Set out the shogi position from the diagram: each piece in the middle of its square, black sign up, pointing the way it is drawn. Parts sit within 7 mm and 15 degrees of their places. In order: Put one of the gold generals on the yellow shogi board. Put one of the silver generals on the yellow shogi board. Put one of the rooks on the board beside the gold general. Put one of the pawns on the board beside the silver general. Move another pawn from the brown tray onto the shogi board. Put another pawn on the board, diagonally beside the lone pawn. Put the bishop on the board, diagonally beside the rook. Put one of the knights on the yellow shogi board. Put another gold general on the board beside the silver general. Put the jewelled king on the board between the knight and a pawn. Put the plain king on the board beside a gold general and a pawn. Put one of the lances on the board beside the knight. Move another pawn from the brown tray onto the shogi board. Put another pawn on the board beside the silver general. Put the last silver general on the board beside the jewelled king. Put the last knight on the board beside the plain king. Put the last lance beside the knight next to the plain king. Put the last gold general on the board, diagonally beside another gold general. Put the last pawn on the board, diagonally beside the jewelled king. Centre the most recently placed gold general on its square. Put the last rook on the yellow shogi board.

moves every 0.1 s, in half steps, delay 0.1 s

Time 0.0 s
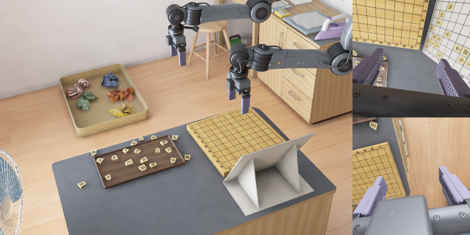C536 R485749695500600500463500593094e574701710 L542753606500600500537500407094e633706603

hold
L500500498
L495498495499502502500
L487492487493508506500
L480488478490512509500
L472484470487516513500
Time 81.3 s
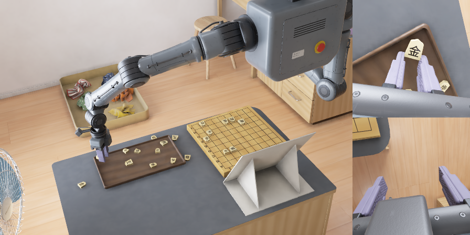C536 R584782722470595513459475587094e643763644 L401820616500600500530500595025e449699588

L577464494500512498500
L600480495500514498500
L616494493500516498500
L624502493502518500500
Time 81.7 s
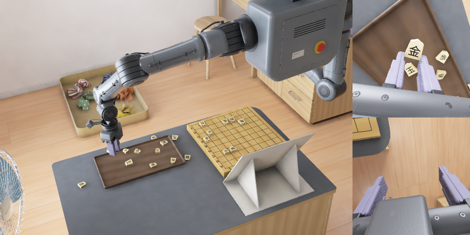C536 R584782722470595513459475588094e643763644 L416812615499600500537501593025e450690575

L624502493502518500500
L622500494500518498500
L622500494500518498500
L621502492500518498500
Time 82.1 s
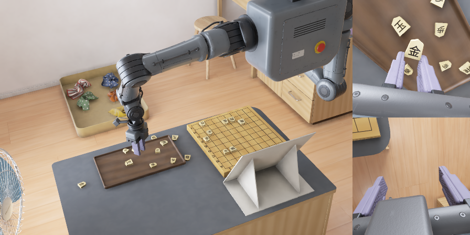C536 R584782722470595513459475588094e643763644 L447812613499600500551500586025e453685565

L623502491500518498500
L622500494500516500500
L622500494500516500500
L622500494500518498500
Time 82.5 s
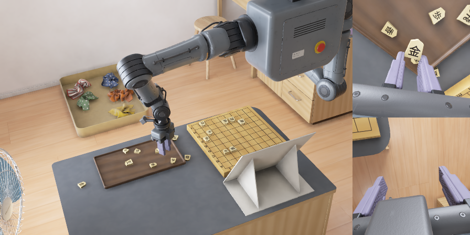C536 R584782722470595513459475588094e643763644 L470812612500600500561501579025e453685565

L621500492501518498500
L621502492502518500500e490538537
L623502491500518500500e490554554
L620500496500518500500e496568561
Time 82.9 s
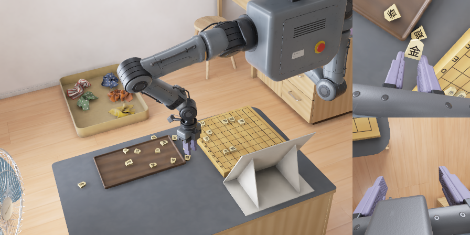C536 R584782722470595513459475588094e643763644 L497812610500600500571500570025e452692570

L623500491500518500500
L623500491500518500500
L621500492500516498500
L605504494498514499500
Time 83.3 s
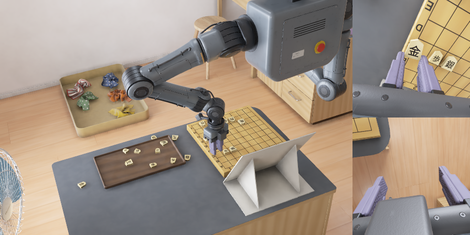C536 R584782722470595513459475588094e643763644 L524812608500600500580500560025e453710585

L585508494498514500500
L559512496
L534516496500504500500
L514512497
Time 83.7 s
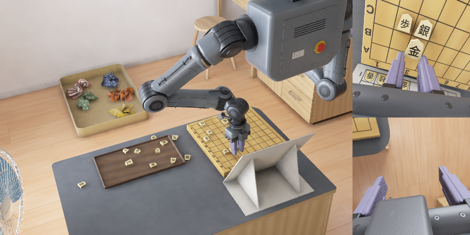C536 R584782722470595513459475587094e643763644 L544813607500600500585500552025e464732595

hold
L500500500500500500500
hold
hold
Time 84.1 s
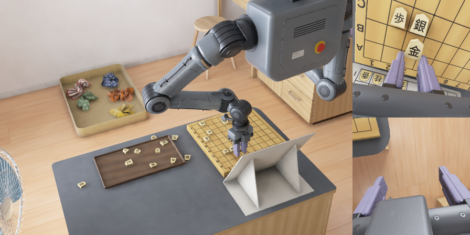C536 R584782722470595513459475587094e643763644 L545815607500600500586500551025e465733597

L500508498
L497516497
L498520500
L500522500
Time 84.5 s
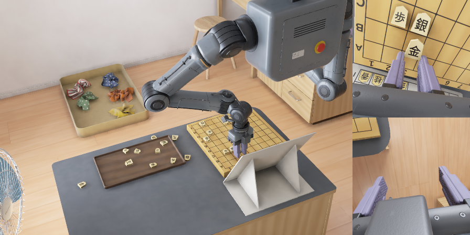C536 R584782722470595513459475588094e643763644 L545817606500600500586500551025e464732600

L500516500
L498508500500500500510
L500504500500500500506
hold
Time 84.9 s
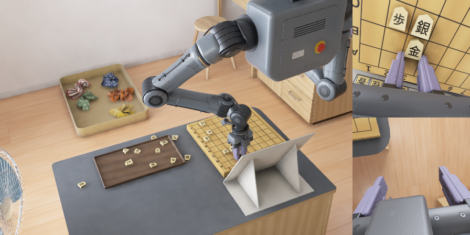C536 R584782722470595513459475587094e643763644 L545820606500600500586500551025e464731605

hold
L500498500
L500484500
L498470500
